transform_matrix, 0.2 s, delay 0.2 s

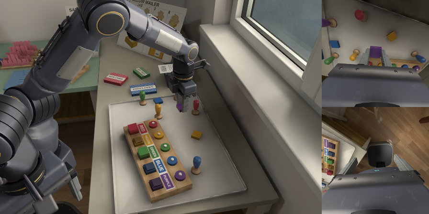R 373 56 251, 0 0 -100, 0 -100 0, 110. L 278 608 114, 0 1 -100, 88 -48 0, 32. Base. Camera 680 20 688, -50 59 -63, 77 64 -2
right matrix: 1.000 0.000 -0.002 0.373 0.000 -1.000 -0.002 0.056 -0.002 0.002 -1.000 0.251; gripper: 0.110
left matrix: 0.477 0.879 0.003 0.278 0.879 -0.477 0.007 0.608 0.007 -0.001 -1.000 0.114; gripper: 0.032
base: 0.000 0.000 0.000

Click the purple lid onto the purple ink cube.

right matrix: 1.000 0.000 -0.001 0.373 0.000 -1.000 -0.001 0.056 -0.001 0.001 -1.000 0.251
left matrix: 0.477 0.879 0.002 0.314 0.879 -0.477 0.003 0.514 0.004 0.000 -1.000 0.114; gripper: 0.021
